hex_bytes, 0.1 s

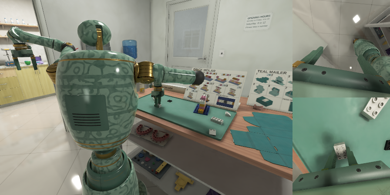R 82 429 1004, 0 100 0, 64 0 77, 30. L -814 118 950, 0 100 0, 100 0 -7, 110. Base. Camera 453, -1 34 94, 100 2 0

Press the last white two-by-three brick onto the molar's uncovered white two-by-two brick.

8038037E8800800800D0D800800800800800800000800800800
